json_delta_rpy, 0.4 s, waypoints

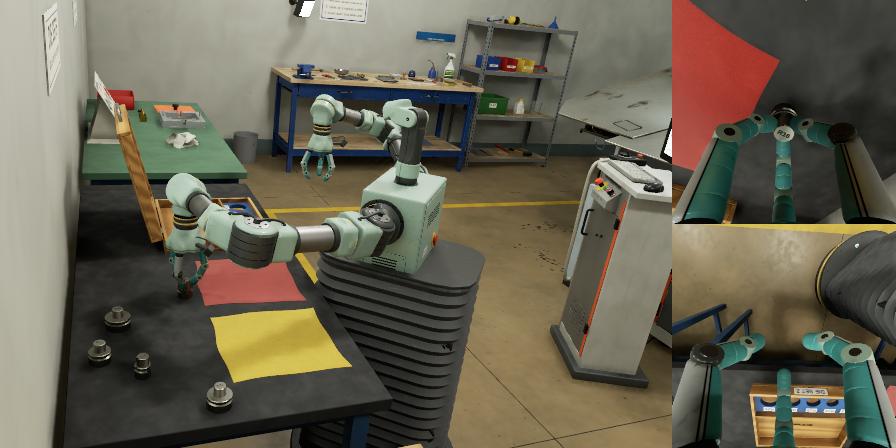R 419 -332 151, 0 0 -100, -25 97 0, 50, tips 0 -33 147, 28 16 146, -29 17 147. L 453 417 45, 0 0 -100, -21 98 0, 18, tips 0 16 146, 14 -9 146, -15 -9 146. Base. Camera -331 1560 761, 31 -88 -36, -92 -37 10

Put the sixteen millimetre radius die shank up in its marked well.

{"right": {"position": {"x": -0.2, "y": 0.5, "z": 0.3}, "thumb": {"thumb_x": 0.0, "thumb_y": -0.3, "thumb_z": 0.4}, "index": {"index_x": 0.5, "index_y": 0.5, "index_z": 0.6}, "middle": {"middle_x": -0.2, "middle_y": 0.2, "middle_z": 0.6}}, "left": {"position": {"x": 6.8, "y": -62.5, "z": 46.2}, "rotation": {"roll": -0.1, "pitch": 0.1, "yaw": -7.5}, "grip": 0.02, "thumb": {"thumb_x": 0.0, "thumb_y": -16.4, "thumb_z": -8.4}, "index": {"index_x": -18.9, "index_y": 11.4, "index_z": -11.4}, "middle": {"middle_x": 19.9, "middle_y": 13.5, "middle_z": -12.8}}, "base": {"forward": 0.0, "left": -0.1, "turn_left": 0.0}}
